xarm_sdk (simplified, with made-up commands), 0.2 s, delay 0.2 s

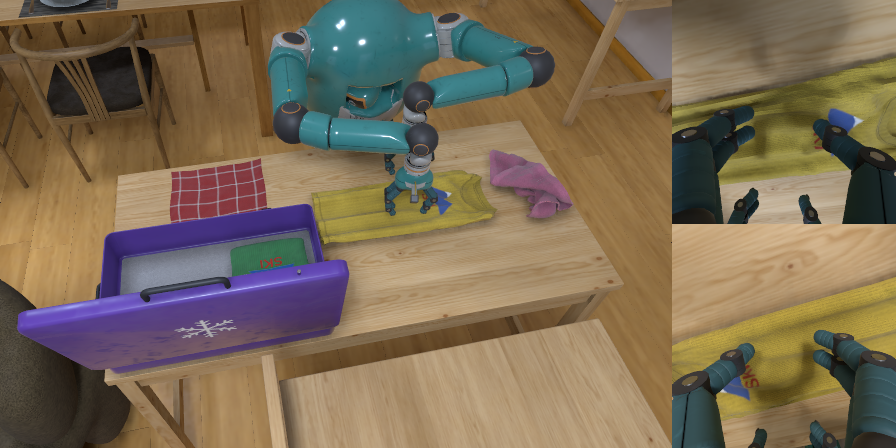R 555 -14 81, 0 -1 -100, -26 -97 1, 61, tips 0 -40 145, 12 38 147, -12 39 146. L 423 22 87, 0 0 -100, 26 97 0, 61, tips 0 40 146, 12 -39 147, -12 -39 147. Base. Camera 1339 -383 1097, -60 14 -79, 21 98 1
right.set_servo_cartesian([555.0, -14.4, 81.1, 179.4, -0.1, -15.0])
right.set_gripper_position(412)
right.move_thumb(0.0, -39.8, 145.4)
right.move_index(11.5, 38.4, 146.6)
right.move_middle(-11.5, 38.6, 146.5)
left.set_servo_cartesian([422.6, 21.9, 87.4, -179.9, 0.3, 165.1])
left.set_gripper_position(412)
left.move_thumb(0.0, 39.6, 145.6)
left.move_index(11.5, -38.6, 146.6)
left.move_middle(-11.5, -38.6, 146.6)
base.move(0.0, 0.0, 0.0)

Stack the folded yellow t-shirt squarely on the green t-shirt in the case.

right.set_servo_cartesian([554.3, 1.7, 69.8, 179.3, 0.0, -4.2])
right.set_gripper_position(415)
right.move_thumb(0.0, -39.5, 145.5)
right.move_index(11.5, 38.2, 146.7)
left.set_servo_cartesian([415.1, 8.5, 75.0, -179.6, 0.3, 175.4])
left.set_gripper_position(415)
left.move_thumb(0.0, 39.6, 145.5)
left.move_index(11.5, -38.1, 146.6)
left.move_middle(-11.5, -38.3, 146.6)
base.move(-0.1, 0.1, 0.0)
